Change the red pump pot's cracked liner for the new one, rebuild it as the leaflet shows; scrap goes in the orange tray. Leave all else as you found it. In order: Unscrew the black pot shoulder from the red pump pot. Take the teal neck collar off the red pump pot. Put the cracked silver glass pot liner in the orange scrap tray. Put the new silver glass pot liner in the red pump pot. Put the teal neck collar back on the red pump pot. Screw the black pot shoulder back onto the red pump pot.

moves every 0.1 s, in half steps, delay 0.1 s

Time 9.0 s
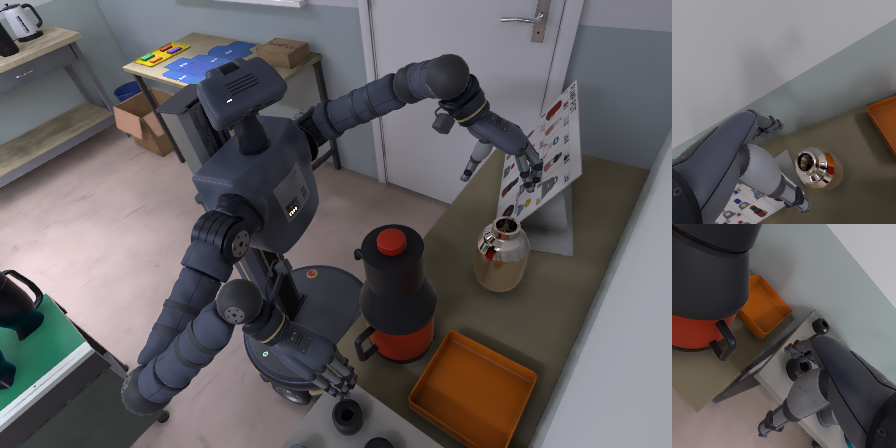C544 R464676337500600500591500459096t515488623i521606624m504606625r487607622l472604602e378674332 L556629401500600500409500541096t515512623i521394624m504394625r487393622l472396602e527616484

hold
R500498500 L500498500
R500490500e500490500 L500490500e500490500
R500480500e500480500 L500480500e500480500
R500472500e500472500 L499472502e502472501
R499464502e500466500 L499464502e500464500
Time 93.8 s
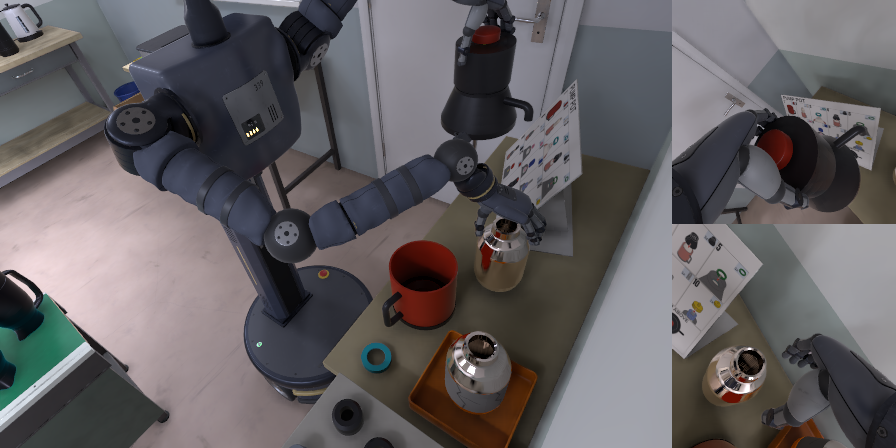C544 R561656395500600500599500488080t515500624i521594626m504594626r488595622l472596607e461618371 L559588454500600500415500447096t515508623i521386618m504388623r487392621l471394601e527536520

R516500539501488498500e520470513
R507498518e508486506
Re504494502
hold
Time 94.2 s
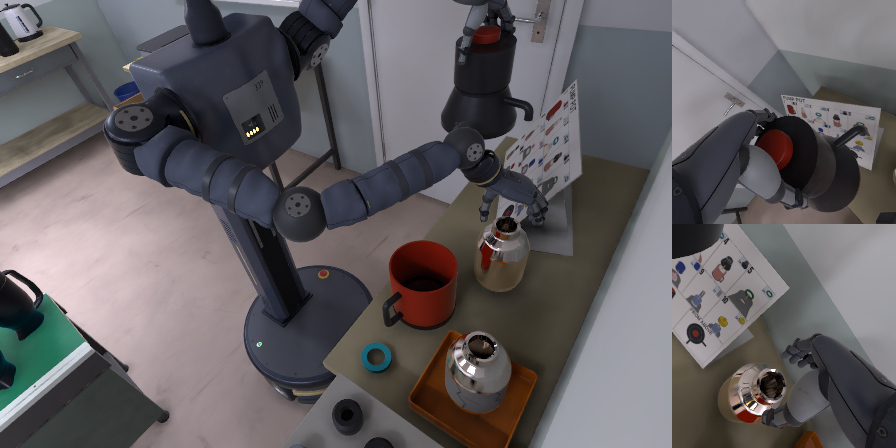C544 R565656404500600500600500498080t515500624i521594626m504594626r488595622l472596607e466611374 L559588454500600500415500447096t515508623i521386618m504388623r487392621l471394601e527536520

hold
hold
hold
R501514503e506496502
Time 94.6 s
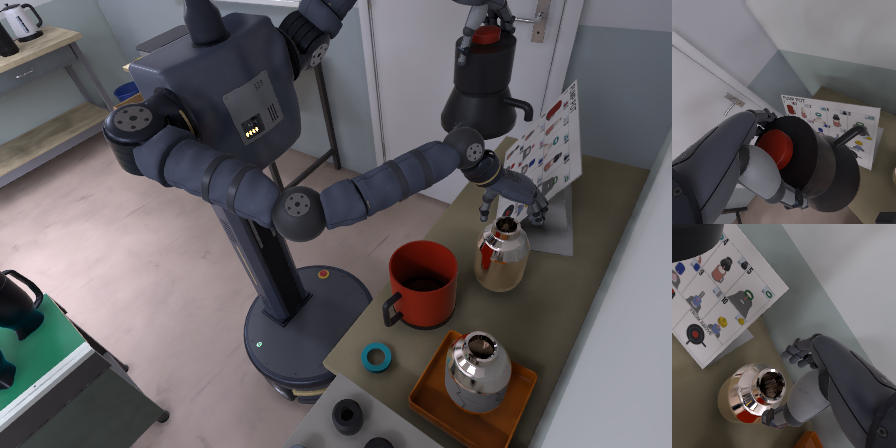C544 R565656404501600500600499497080t515500624i521594626m504594626r488595622l472596607e466611374 L559588454500600500415500447096t515508623i521386618m504388623r487392621l471394601e527536520

R503528503499500502500t500505500i500497500m500496500r500496500l500496501e506494507
R504532502i500496500l500496502e508492508
R503528503t500504500i500496500m500496500r500496500e505492504
R502526501t500505500m500499499e501498503
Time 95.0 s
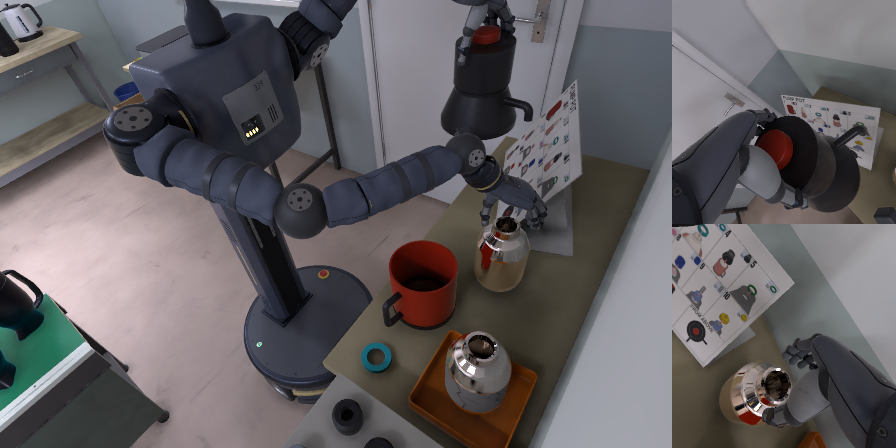C544 R566661404500600500600500497073t515503624i521592626m504591626r488592622l473591608e467610375 L559588454500600500415500447096t515508623i521386618m504388623r487392621l471394601e527536520

R498522499t500514500i500493500m500496499
R498514499t500499500i500499500m500499500
Rt500496500
Rt500492500
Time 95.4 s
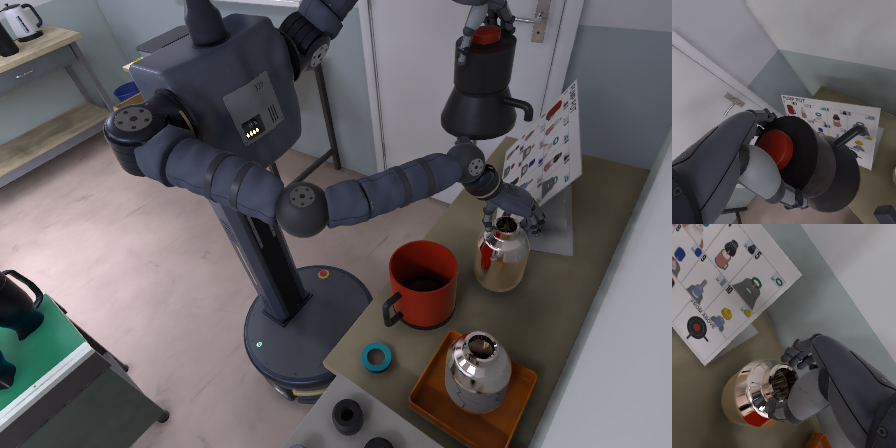C544 R566666405500600500600500497064t515509625i521587626m504588625r488590622l472592608e467610376 L559588454500600500415500447096t515508623i521386618m504388623r487392621l471394601e527536520

Rt500504500i500496500m500496500r500496500l500494501
Rt500511500i500489500m500488500r500488500l500486501
Ri500489500m500488500l500487500
Rt500510500i500489500m500488500r500488500l500489500
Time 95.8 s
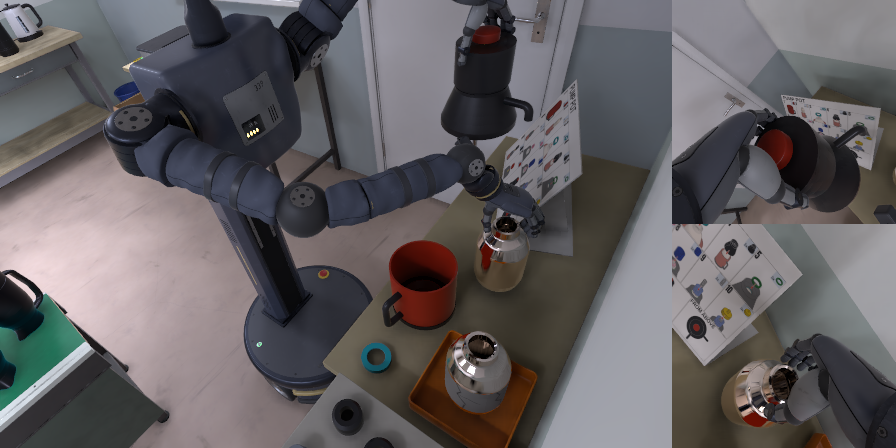C544 R566666405500600500600500497059t515510625i521584626m504584625r488586622l472585610e467610376 L559588454500600500415500447096t515508623i521386618m504388623r487392621l471394601e527536520

Rt500503500i500498500m500499500r500494500l500498500
Rt501518498i500493499m500497499
Rt502532492i500488497m501494497
Rt502535490i500484496m501491497
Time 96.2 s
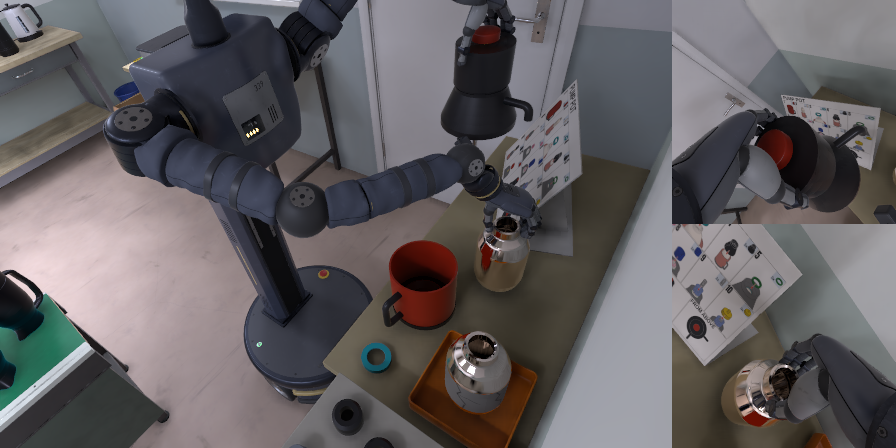C544 R566666405500600500600500497049t515514625i521578626m504579626r488575622l472577609e467610376 L559588454500600500415500447096t515508623i521386618m504388623r487392621l471394601e527536520

Rt502536490i499479496m501486497r500499500l500499500
Rt502533490i499477495m500483496r500496500l500496500
hold
Lt500449497i499529506r501503501
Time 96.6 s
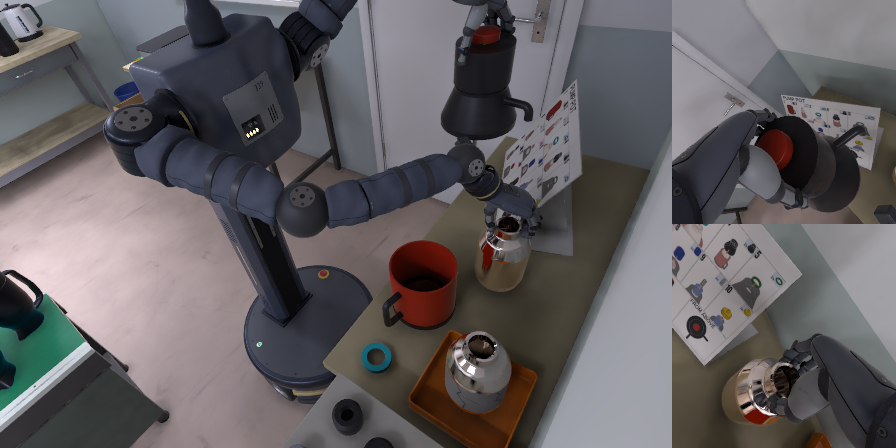C544 R566666405500600500600500497047t515517624i522578625m503579625r488572622l472573609e467610376 L559588454500600500415500447096t515508623i521386618m504388623r487392621l471394601e527536520

Rr500495499
R498496499
R498486499e502484494
R500472500e504472491
R499454502t502535490i499479496m501486497r500498499e506466487
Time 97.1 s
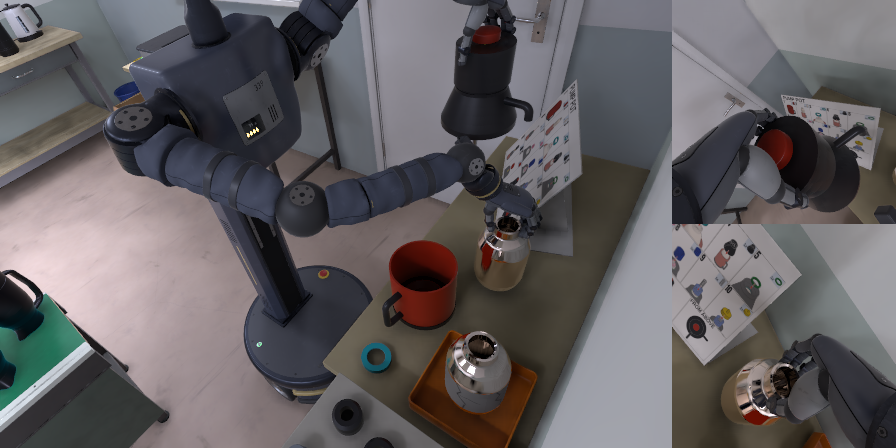C544 R566665404500600500600500497047t516516624i521577625m503579625r487570622l472573609e467609375 L559588454500600500415500447096t515508623i521386618m504388623r487392621l471394601e527536520

R497438503e502468486
R492416499e499458478
R484402497e495440467
R471398492500502500500e491430459
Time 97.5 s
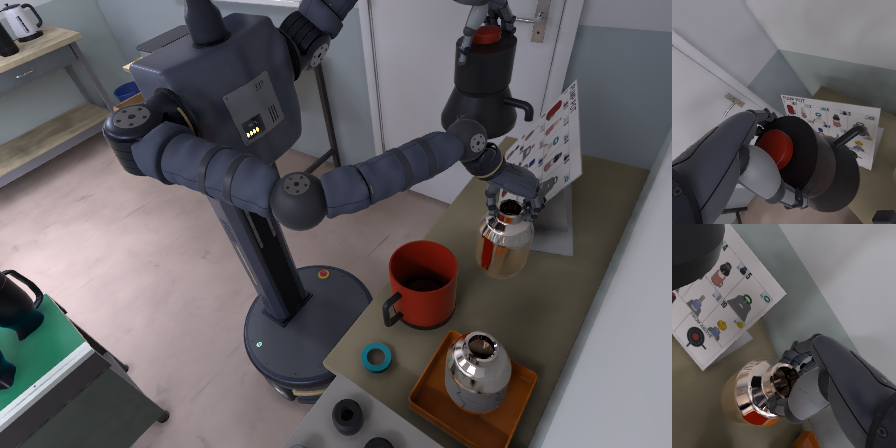C544 R565648404500600500600500497047t516516624i521577626m504579626r487570621l472573609e467598370 L559588454500600500415500447096t515508623i521386618m504388623r487392621l471394601e527536520

R456400490e483438453
R445406487500504500500e474450449
R436414486e465458446
R424430480500504500500e456464440
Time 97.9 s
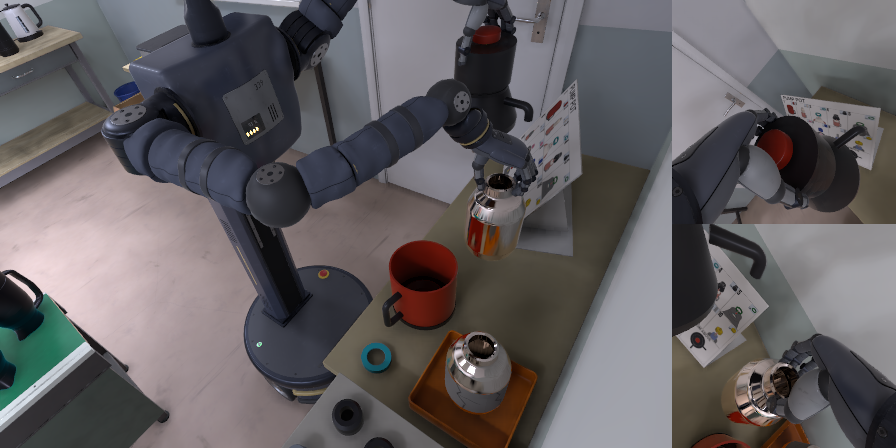C544 R556630402500600500600500495047t516516624i521577626m504579626r487570621l472573609e463589362 L559588454500600500415500447096t515508623i521386618m504388623r487392621l471394601e527536520

R410450476501506503500e445476435
R400472474501506503500
R396492473500506500500
R402502475500506500500
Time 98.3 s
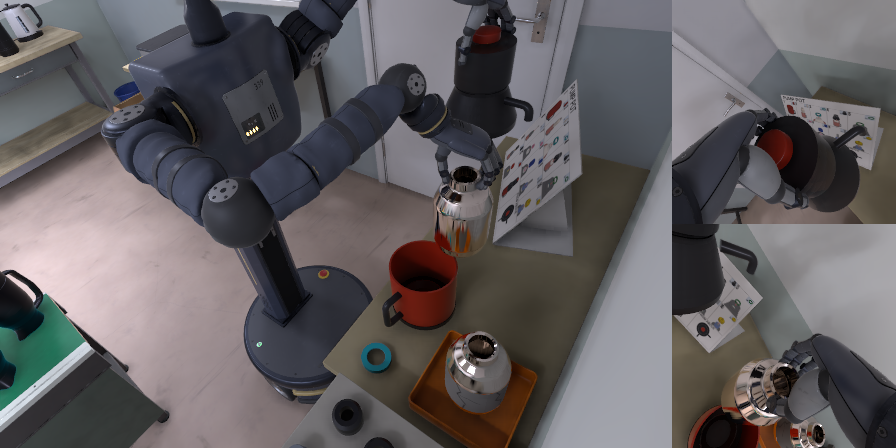C544 R537622397500600500600500491047t516516624i521577626m504579626r487570621l472573609e452583348 L559588454500600500415500447096t515508623i521386618m504388623r487392621l471394601e528536520

R416502479501506503500
R436502486501504503500
R458502491
R480500496
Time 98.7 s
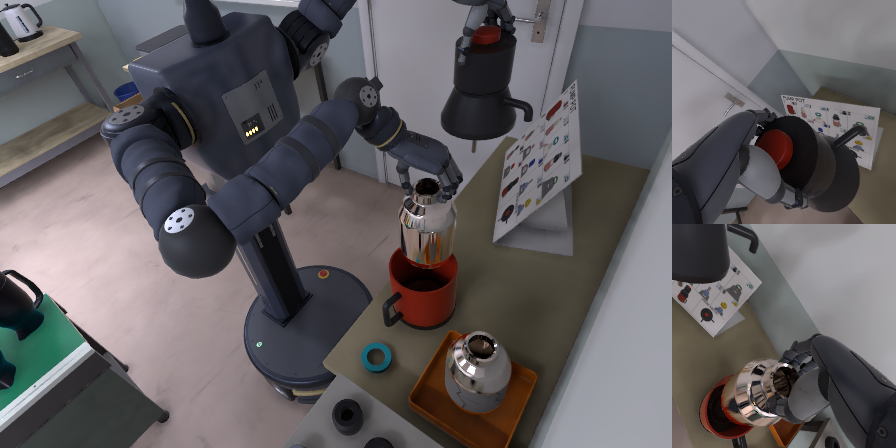C544 R520623393500600500599500488047t516516624i521577626m504579626r487570621l472573609e439585338 L559588454500600500415500447096t515508623i521386618m504388623r487392621l471394601e528536520

hold
hold
R498516499
R498538499
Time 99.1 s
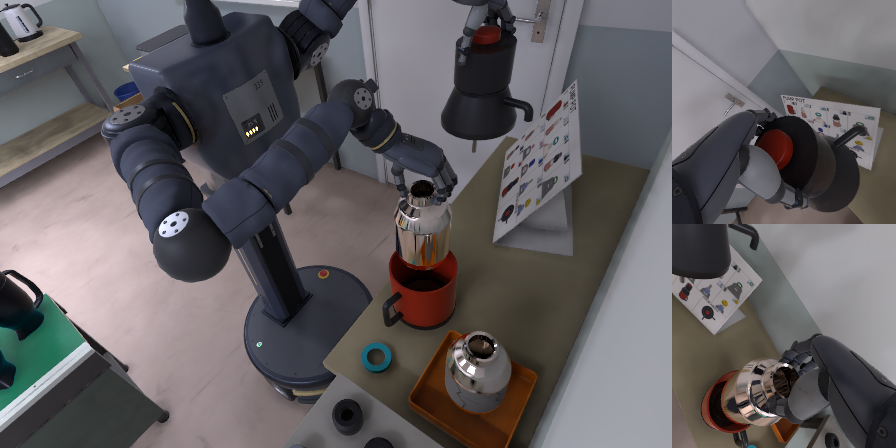C544 R519623393500600500599500488047t516516624i521577626m504579626r487570621l472573609e439585338 L559588454500600500415500447096t515508623i521386618m504388623r487392621l471394601e528536520

R498562499
R498576499
R498586499
R498586499
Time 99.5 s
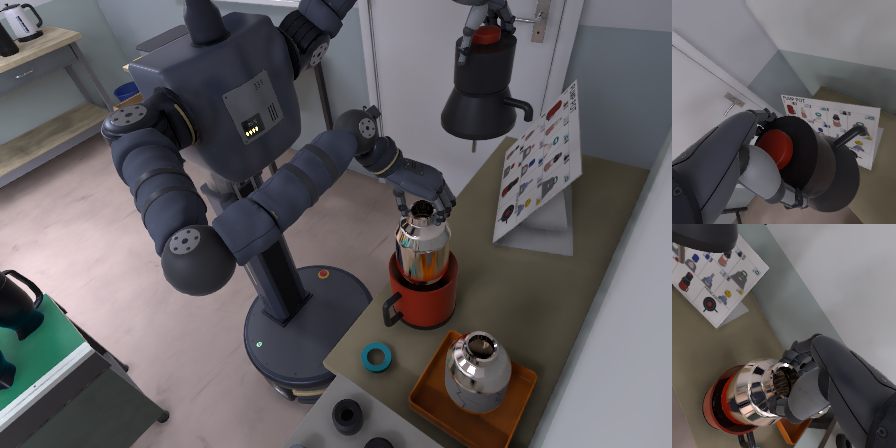C544 R519638393499600500599501488047t516516624i521577626m504579626r487570621l472573609e438593338 L559588454500600500415500447096t515508623i521386618m504388623r487392621l471394601e527536520

R497580501
R497572501
R499552502e497524503
R498534499t501535490m501485496r501497500
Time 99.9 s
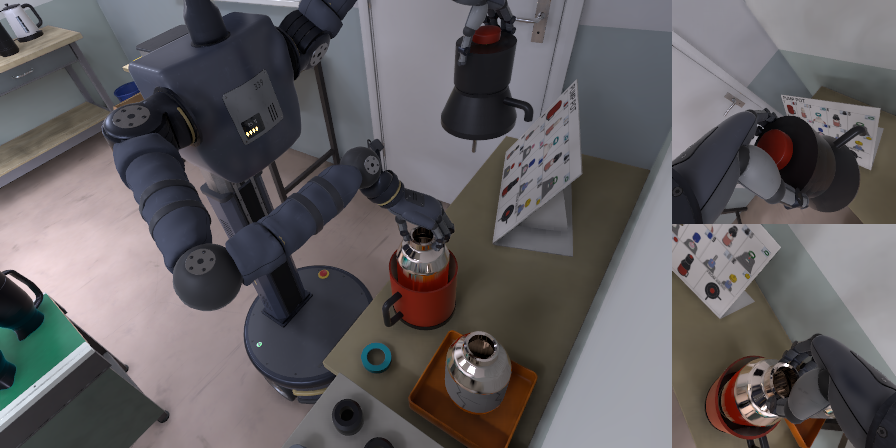C544 R519655393499600500599501488047t516516624i521577626m504579626r487570621l472573609e436603339 L559588454500600500415500447096t515508623i521386618m504388623r487392621l471394601e528536520

R500518500
R497516501 L497496501
R499514502i498479495r501499500
R499516502t501527494i499484497m500489497
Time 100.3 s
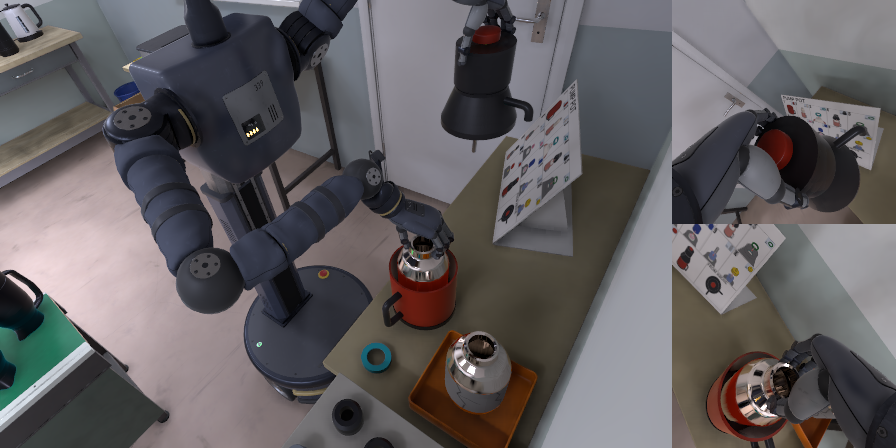C544 R519661393500600500599500488047t515516624i521577626m504579626r488571622l472573609e436606339 L559588454500600500415500447096t515508623i521386618m504388623r487392621l471394601e527536520

Rt500509499i500495499m500496499r500499500
R498500499t500499500i501501500m500501500r500501500l500501500
Rt500498500i500502500m500502500r500502500l500503500
R498500499t500498500i500503500m500504500r500504500l500504500
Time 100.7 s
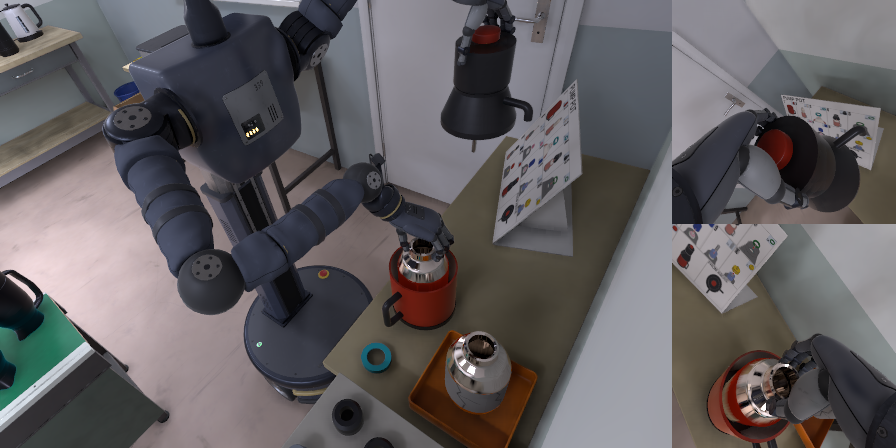C544 R519662393500600500599500488051t516513625i522579626m504580626r488572622l472574609e436607340 L559588454500600500415500447096t515508623i521386618m504388623r487392621l471394601e527536520

Rt500497500i500504500m500504500r500505500l500505500
Rt500489499i500511500m500511500r500516500l500515499
Rt499486499r500517500l500516498
Rt499491500i499507500m500506500
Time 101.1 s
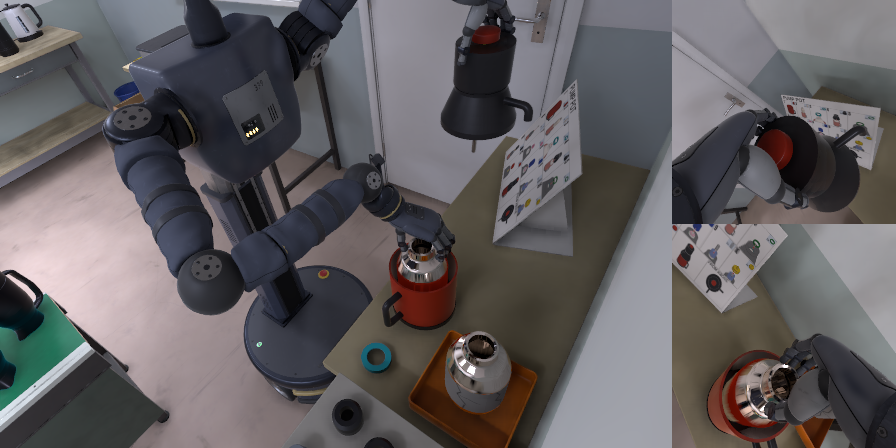C544 R519662393500600500599500488066t516506624i522587626m504588626r488582622l472585609e436607340 L559588454500600500415500447096t515508623i521386618m504388623r487392621l471394601e527536520

Rt500498500l500504499
Rt500503501
Rt500503500
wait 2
R500482500
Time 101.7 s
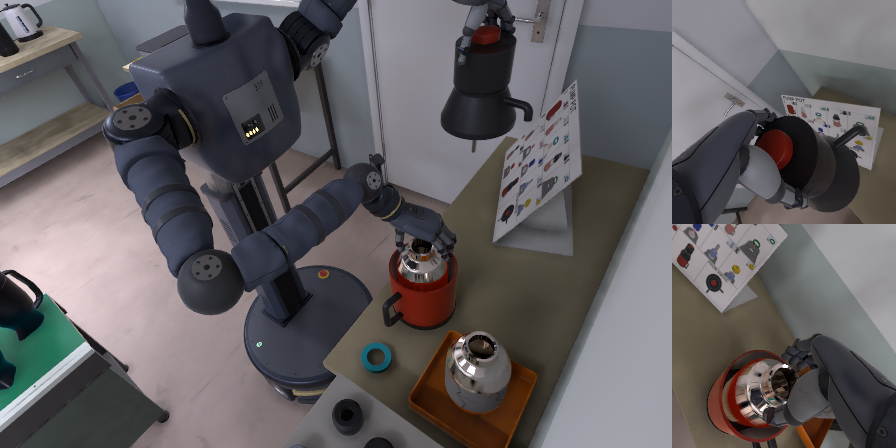C544 R519662393500600500599500488073t515503624i521591626m504591626r488591622l472593608e436607340 L559588454500600500415500447096t515508623i521386618m504388623r487392621l471394601e527536520

R499466497t500495500i500505500m500504500r500505500l500504499
R494458489500504500500t500493500i500507499m500507499r500508500l500506498
R487466475500508500500l500505498
R479500452500512500500t500497500i500503500e467492479
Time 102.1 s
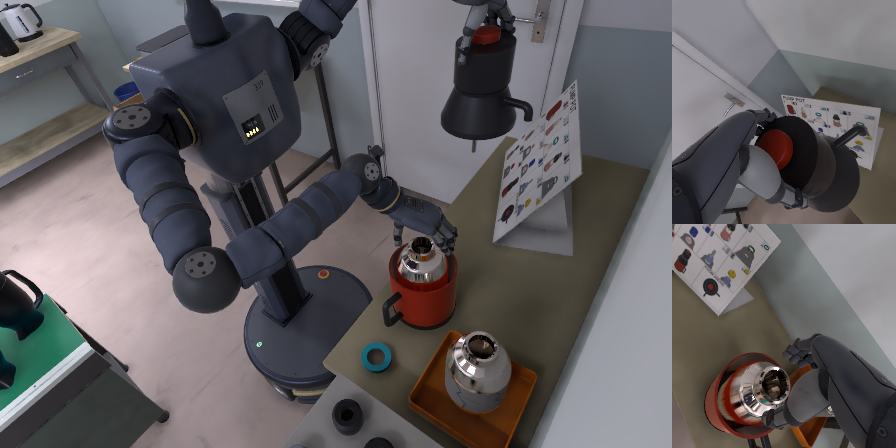C544 R518655391500600500599500486084t515497624i521596625m504596625r488597622l472597606e435605339 L559588454500600500415500447096t515508623i521386618m504388623r487392621l471394601e527536520

R473538436500514500500m500501500e451508477
R467562429500516500500
R463566430500518500500
R458570436500516500500
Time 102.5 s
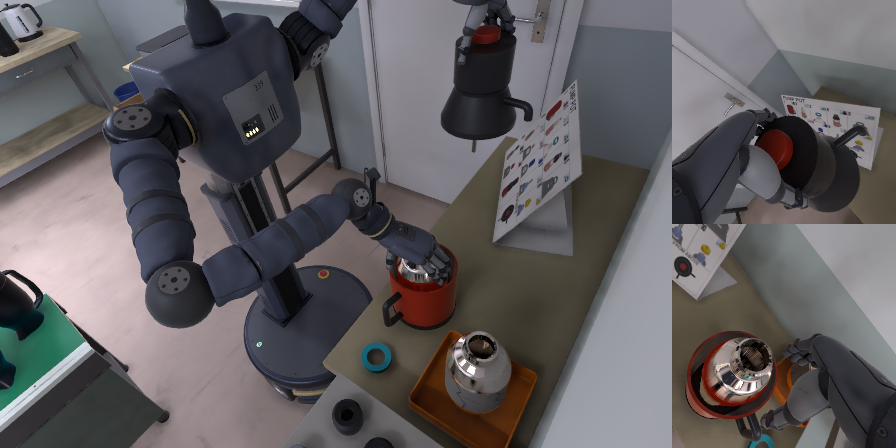C544 R512664378500600500597500475088t515496624i521598626m504598625r488599622l472599605e426606334 L559588454500600500415500447096t515508623i521386618m504388623r487392621l471394601e527536520

R454572445500516500500
R449576456498516499500
R446578464500514500500e451528498
R444578467500514500500e452526501
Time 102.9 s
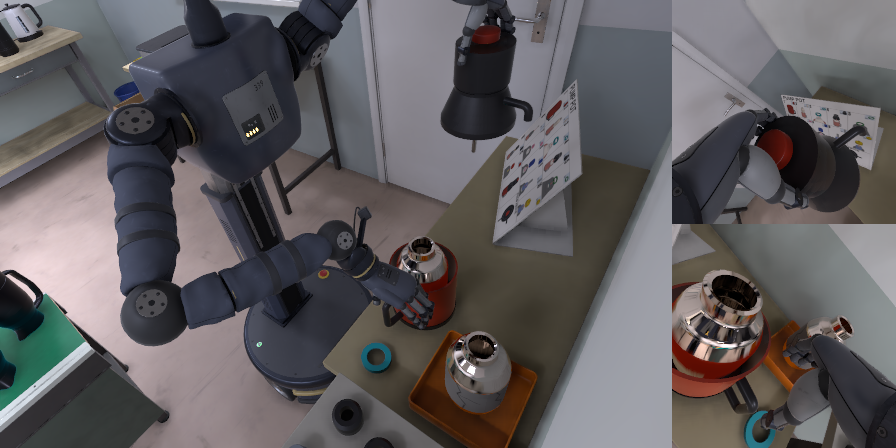C544 R501682366500600500593500463087t515496624i521598626m504598625r488599622l472599605e411614332 L559588454500600500415500447096t515508623i521386618m504388623r487392621l471394601e527536520

R445576470500514500500e455528504
R448572475500512500500e458528506
R455562478500512500500e465524506
R468546484500508500500
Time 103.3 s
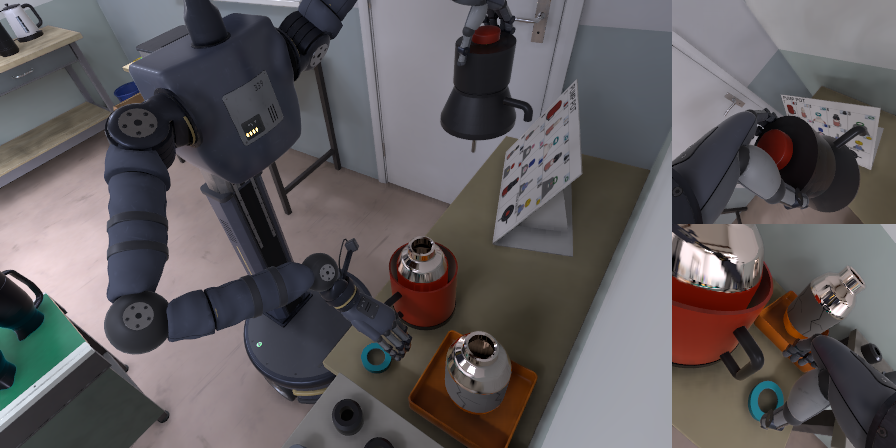C544 R491695361500600500589500455087t515496624i521598626m504598625r488599622l472599605e403619333 L559588454500600500415500447096t515508623i521386618m504388623r487392621l471394601e527536520

R478530490500506500500
R489514495
R496504498
hold
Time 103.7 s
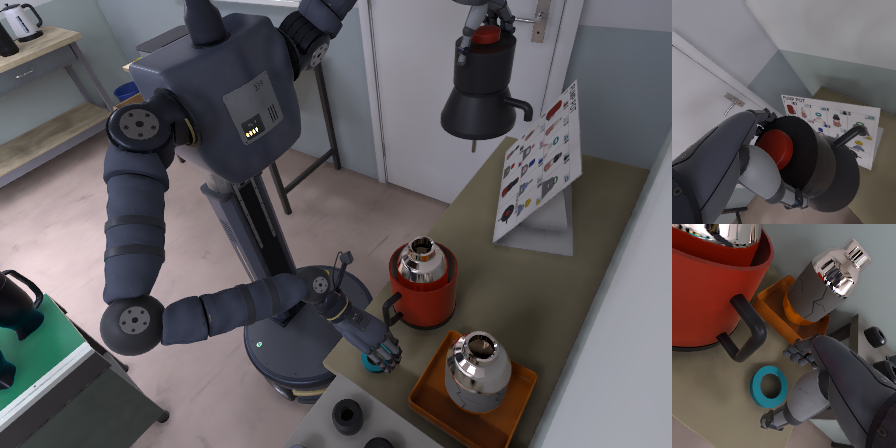C544 R487701359500600501588500452087t515496624i521598626m504598625r488599622l472599605e399622334 L559588454500600500415500447096t515508623i521386618m504388623r487392621l471394601e527536520

hold
R503512499498500499500
R503526499t500504500i500496500m500496500r500497500l500497501
R502532501t500504501i500499500m500499500r500496500
R502530501t500509501i500496500m500497500
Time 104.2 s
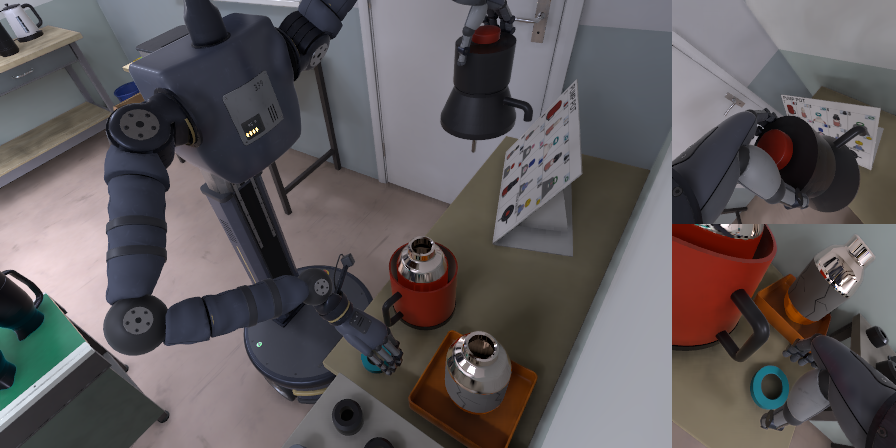C544 R487704359500600500588500452086t515496624i521597626m504597625r488598622l472598606e400623335 L559588454500600500415500447096t515508623i521386618m504388623r487392621l471394601e527536520

R500526500t500502500i500499500m500499500
R500524500t500506500i500497500m500497500
R500514500t500499500i500499500m500499500 Li498530506m501525502r502503501
Rt500497499i500500499l501498501
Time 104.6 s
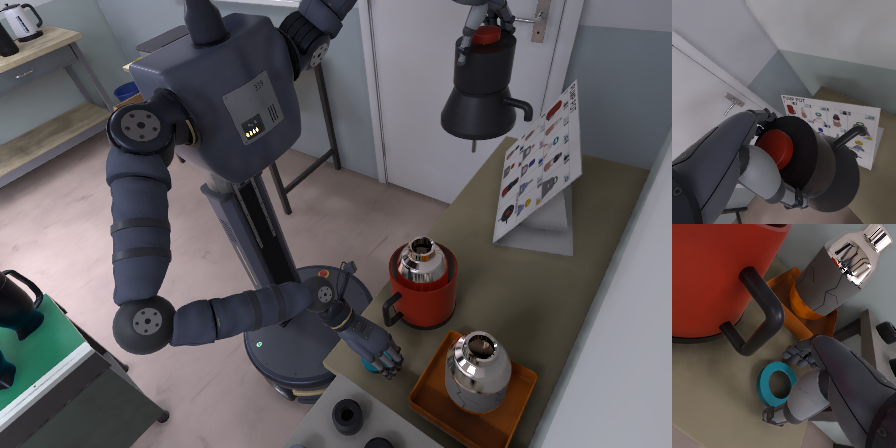C544 R488710359500600500588500452077t515503625i521594626m504595625r488595622l472596606e401626337 L559588454500600500415500447096t515508623i521386618m504388623r487392621l471394601e527536520

Ri500501500
R498500499t500501499i500497500m500496500r500497500l500491503
Rt500511500i500488500m500488500r500489500l500489502
Rt500513500m500488500
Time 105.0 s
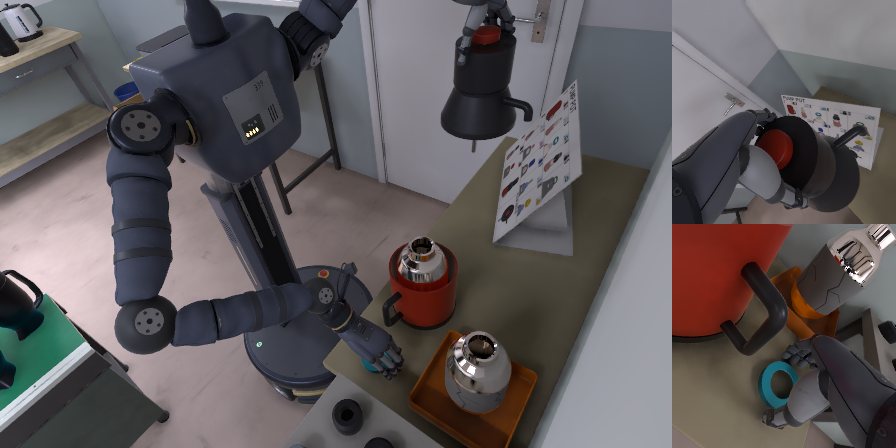C544 R488710359500600500588500452078t515501624i521593625m504593625r488595622l472592608e401627337 L559588454500600500415500447096t515508623i521386618m504388623r488392621l471394601e527536520

Rt500513500i500488500m500488500r500489500l500495500
Rt500503500i500501500m500501500r500496500l500501500
Rt500509500i500499500m500501499l500501500
Rt501515499i500497500m500499499
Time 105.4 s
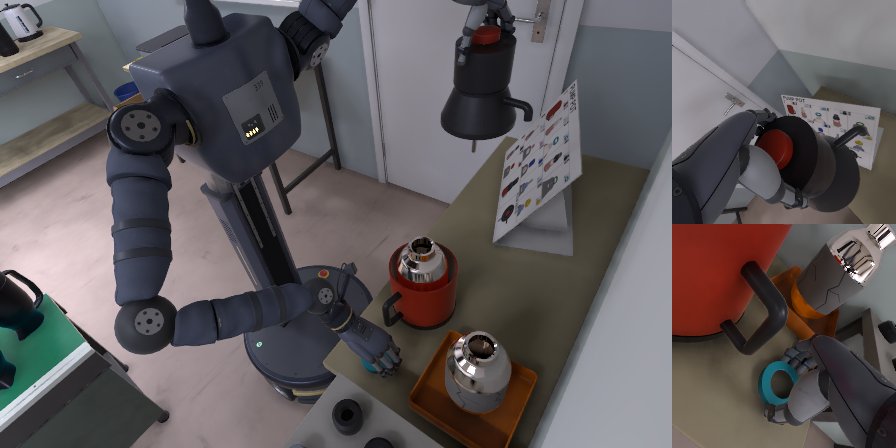C544 R488710359500600500588500452062t515507624i521584625m504585626r488582622l472583609e401627337 L559588454500600500415500447096t515508623i521386618m504388623r488392621l471394601e527536520

Ri500494500m501496499
Rt501514499i500490500m501492500r500498500l500498500
Rr500497500l500497500
hold
Rt500514499
hold
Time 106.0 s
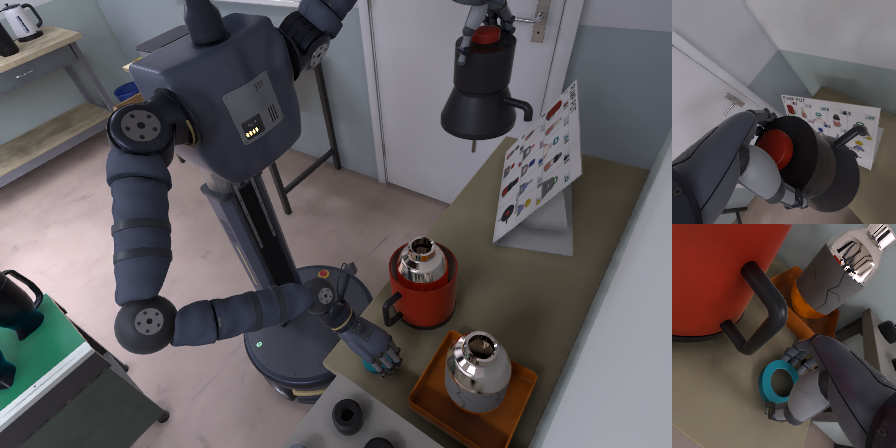C544 R488710359500600500588500452061t515509624i522585626m504586626r488580622l472581609e401627337 L559588454500600500415500447096t515508623i521386618m504388623r488392621l471394601e527536520

R500498500
R500484500
R500466500e500480489
R504448502500498500500e501470483
R507436503e501468483
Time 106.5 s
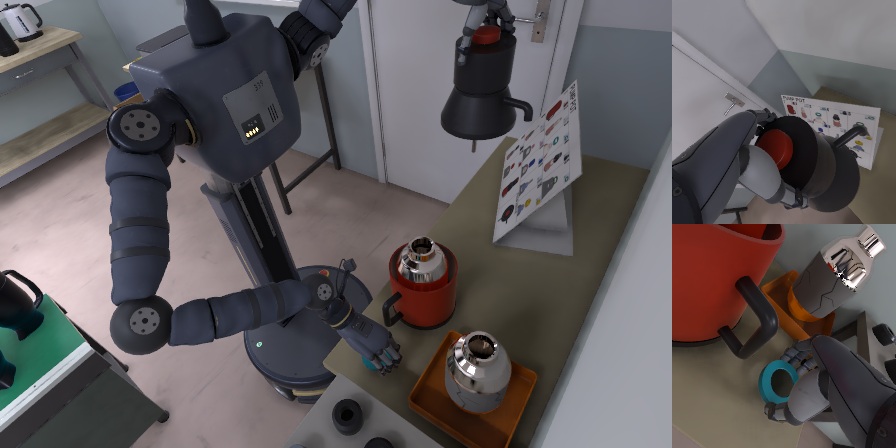C544 R488706358500600500588500452061t515509624i522585626m504586626r488580622l472581609e401625336 L559588454500600500415500447096t515508623i521386618m504388623r488392621l471394601e527536520

R514424504500498500500e503466484
R519416506500496500500e509464484
R525412508500494500500e517462486
R531408509500492500500e523458486
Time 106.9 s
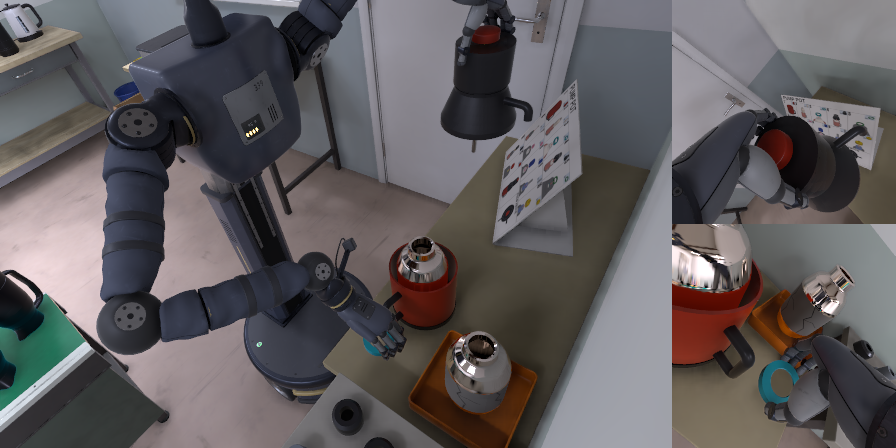C544 R492687360500600500589500454061t515509624i522585626m504586626r488580622l472581609e402615332 L559588454500600500415500447096t515508623i521386618m504388623r488392621l471394601e527536520

R535406511500492500500
R537406516500492500500
R538410527500490500500
R541418537500486500500
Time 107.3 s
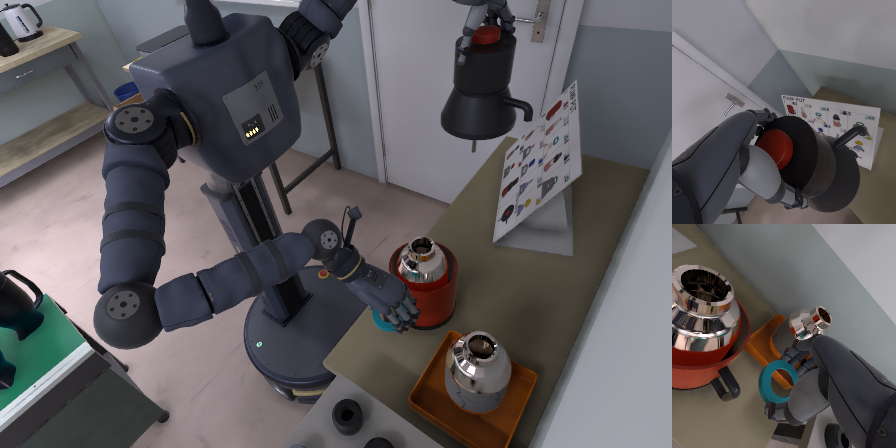C544 R499669362500600499591499459061t515509624i522585626m504586626r488580622l472581609e407609330 L559588454500600500415500447096t515508623i521386618m504388623r488392621l471394601e527536520

R545430552500484500500e560470506
R547442562500482500500e567472511
R549456573500480500500e571478518
R546468581500478500500e570490524
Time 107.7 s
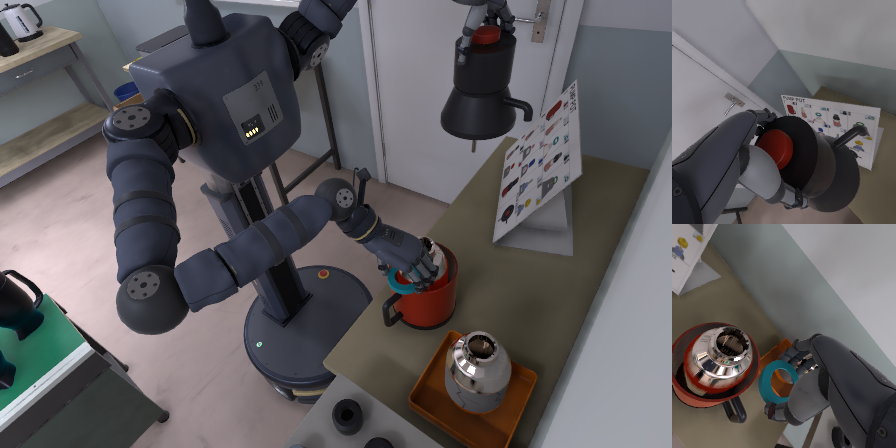C544 R509655374500600499596500471061t515509624i522585626m504586626r488580622l472581609e419603331 L559588454500600500415500447096t515508623i521386618m504388623r488392621l471394601e527536520

R540480578500480500500e568496529
R534486567500482500500 Lt501449497i499531506r500503501
R524492550500488500500
R516496533501492498500
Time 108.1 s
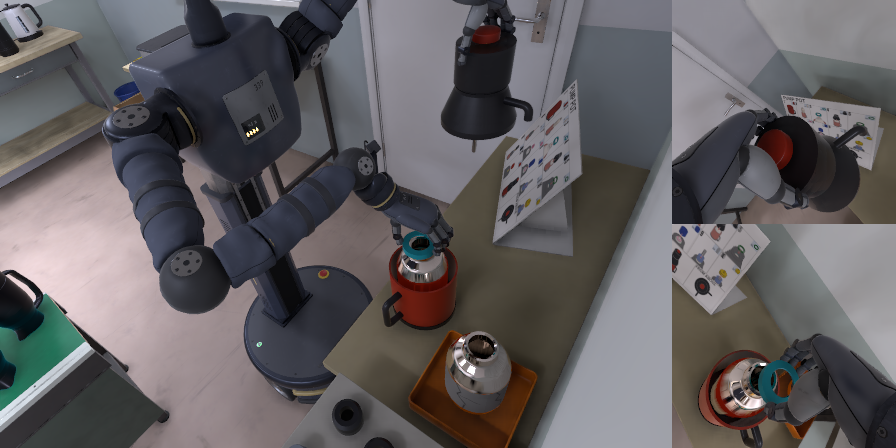C544 R518651391500600499599500486061t515509624i522585626m504586626r488580622l472581609e435601338 L559588454500600500415500447096t515508623i521386618m504388623r487392621l471394601e527536520

R508498517501496498500
hold
hold
hold
hold
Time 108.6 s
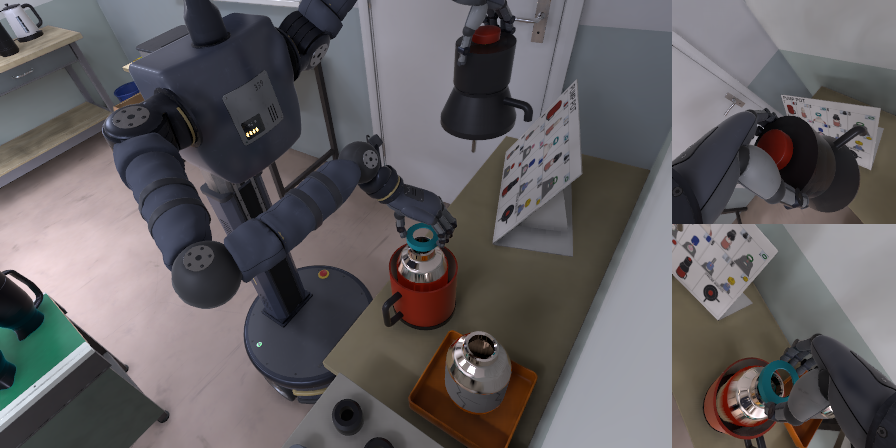C544 R519651393500600499599500487061t515509624i522585626m504586626r488580622l472581609e437601338 L559588454500600500415500447096t515508623i521386618m504388623r487392621l471394601e527536520

R496512500502500501500
R494522499501500503500
R494524498
R498518499
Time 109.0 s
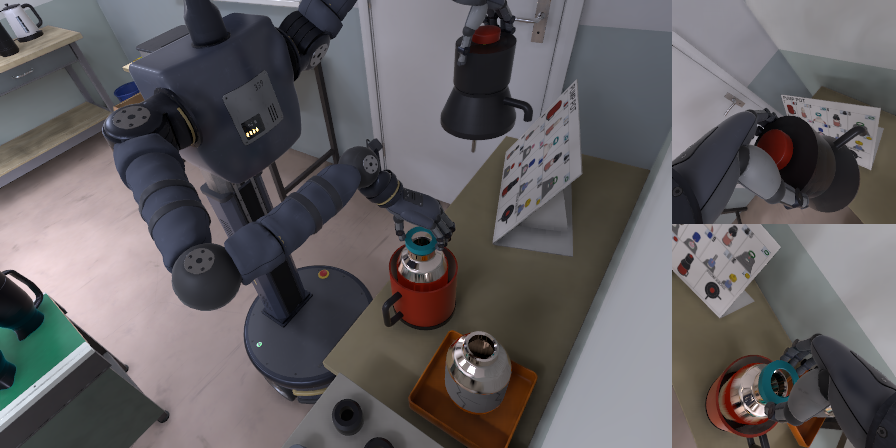C544 R518654393499600500599501487061t515509624i522585626m504586626r488580622l472581609e436603338 L559588454500600500415500447096t515508623i521386618m504388623r487392621l471394601e527536520

R498516499
R500516500
R500516500
R499514502t500511499i499494499m500495499
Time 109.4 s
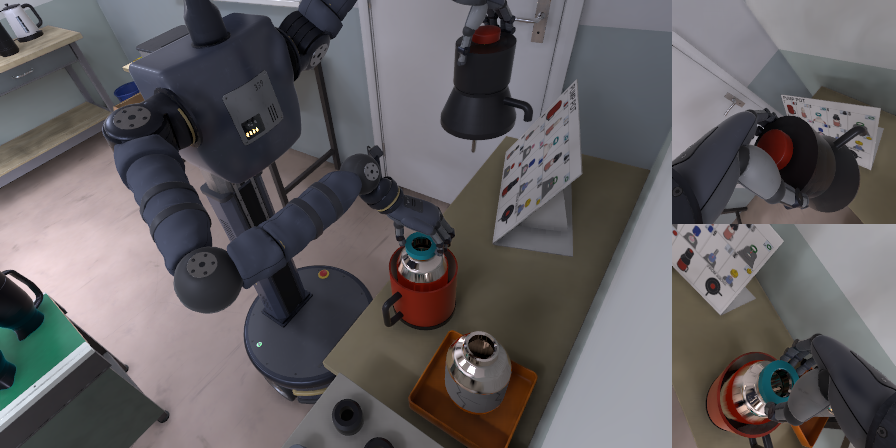C544 R518658393499600500599501487061t515509624i522585626m504586626r488580622l472581609e436605339 L559588454500600500415500447096t515508623i521386618m504388623r487392621l471394601e527536520

R497508501t500504500i500498500m500498500
R498502499t500499500i500501500m500501500r500501500l500501500
Rt500498500i500502500m500502500r500503500l500503500
Rt500497500i500503500m500504500r500504500l500504500
Rt500496500i500504500m500505500r500505500l500505500
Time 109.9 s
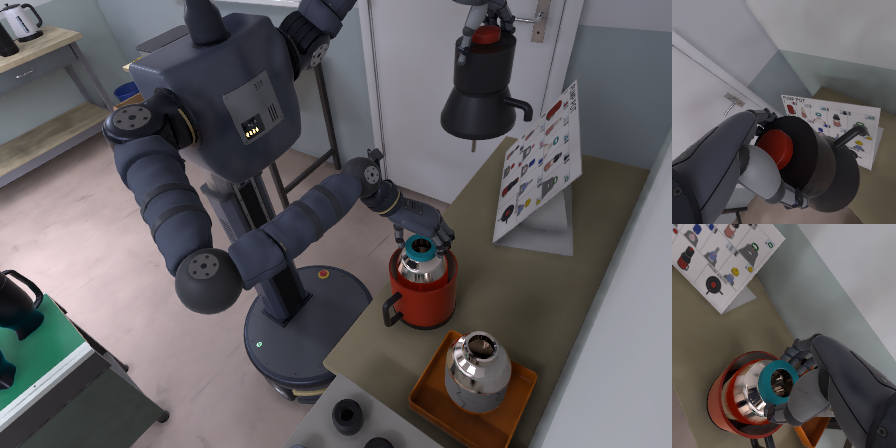C544 R518659393499600500599501487066t516506624i522587625m504588625r488582622l472584609e435606339 L559588454500600500415500447096t515508623i521386618m504388623r487392621l471394601e527536520

Rt500490500i500510500m500509500r500515500l500513497
Ri500508500m500506500
Rt500494500
hold
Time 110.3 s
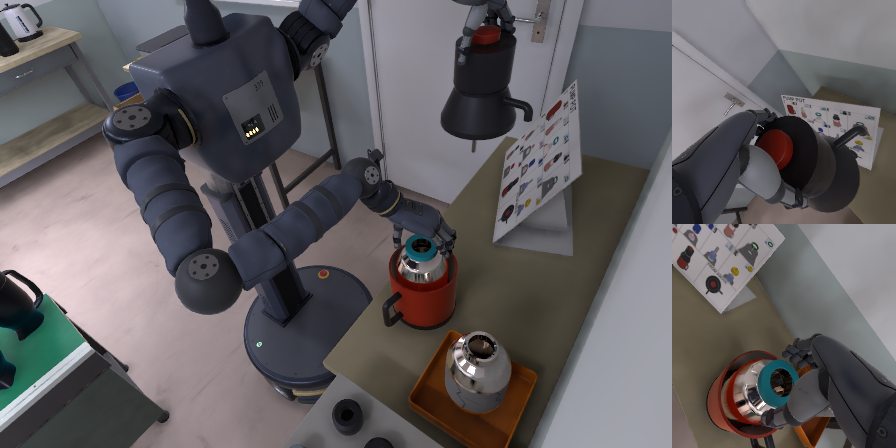C544 R518659393499600500599501487085t515497624i521596625m504596626r488597622l472597606e435606339 L559588454500600500415500447096t515508623i521386618m504388623r487392621l471394601e527536520

Ri499500500
Rt500501500
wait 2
R499482502 L489498484
R498466499502500501500t499496500i500504500m500504500r500504499l500504498 L478498466
R494462489505504498500t500491499i500508500m500509500r500508499l500507496e488478486 L463498445
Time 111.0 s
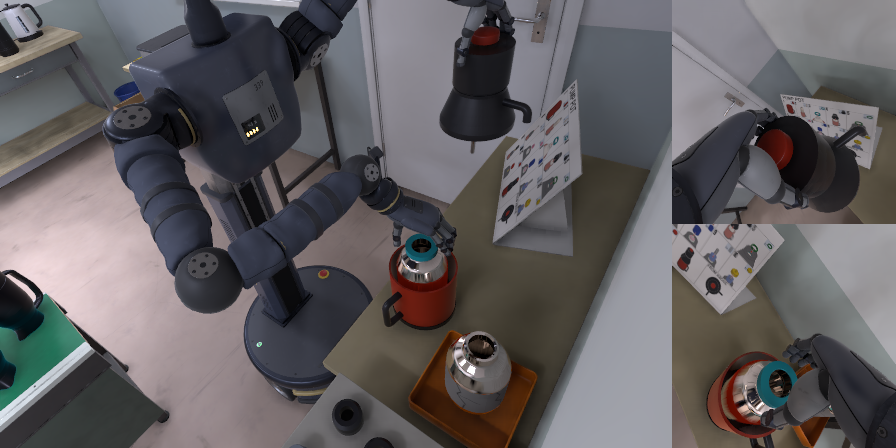C544 R518656393499600500599501487084t515498624i521596625m504596626r488597622l472597606e436606339 L557588452500600500415500447096t515508623i521386618m504388623r487392621l471394601e527536519

R489472476509512493500i500507499l500506497 L451498427
R485498465517518490500t500496499 L443500414e492468414
R480524456522522490500 L439500408498500499500e486468407
R477538453523524488500 L439500408e482476405
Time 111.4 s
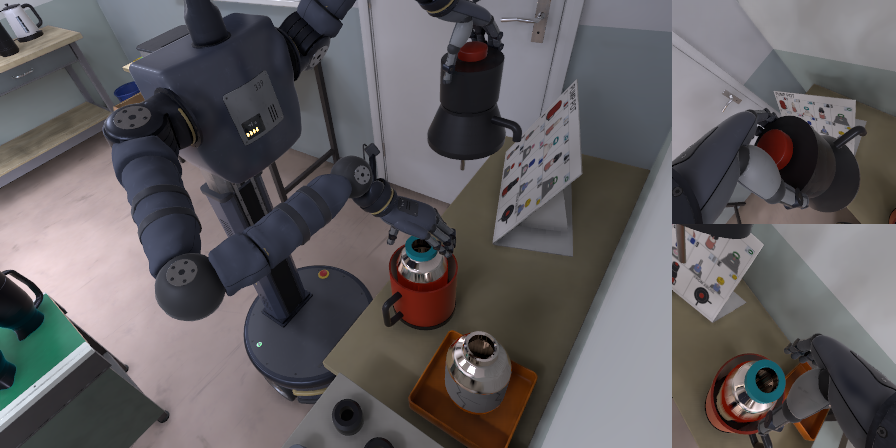C544 R516654388505599509597498478096t515489623i521604624m504605626r488605621l472603603e430604336 L547589436500600500416500446096t515508623i521386618m504388623r487392621l471394601e527530505

R478540456521526487500 L441500409e480484404
R476542459521524487500 L440500411500498500500e477488403
R473540462523524488500 L440500411e472494403
R469542467523526488500 L440502411498500499500i498532506r502503500e466498407
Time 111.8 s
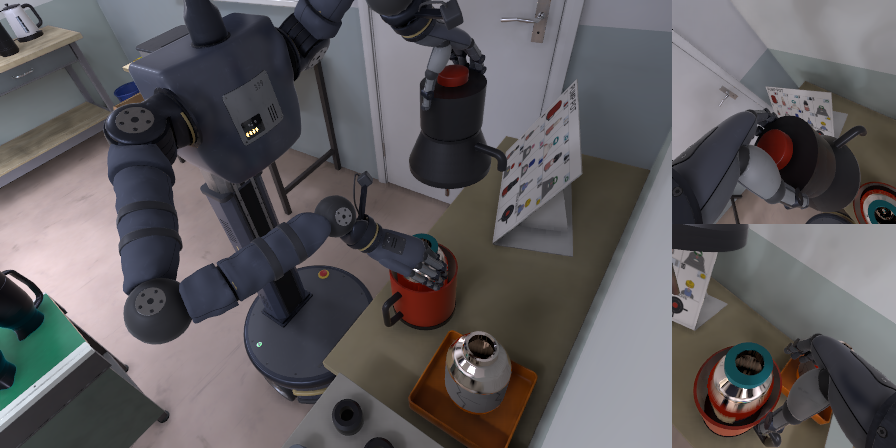C544 R511663378518595525590494457096t515489623i521604624m504605626r488605621l472603603e411614332 L533589414501600500416500445096t515508623i521386618m504388623r487392621l471394601e521526479

R465542470521526487500 L442500412e465502411
R461540474521524487500 L446500418498500499500e464506417
R457540479523524488500 L453500427r501507502e465510426
R455540483523524488500 L464500447
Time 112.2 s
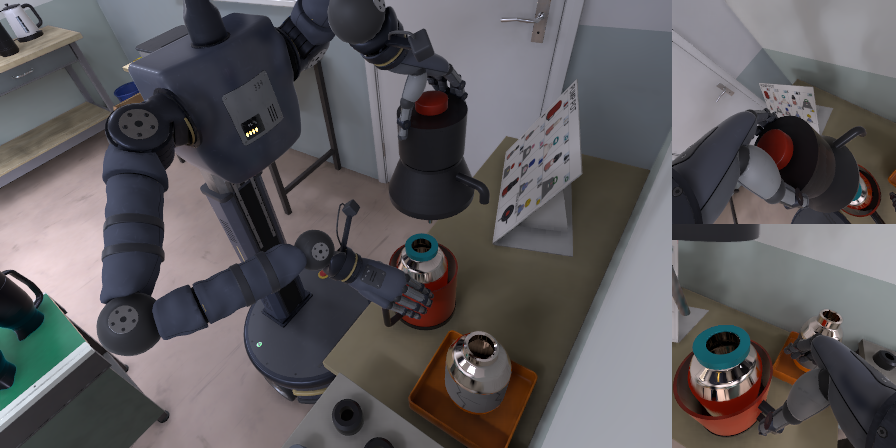C544 R504671373530589534582494442096t515489623i521604624m504605626r488605621l472603603e400619333 L522590398501600499416501445096t515508623i521386618m504388623r488392621l471394601e515527464

R454542485521524487500 L476498466
R454542486521524487500 L489498484r501504501
R456540490521524487500
R464530493517520490500
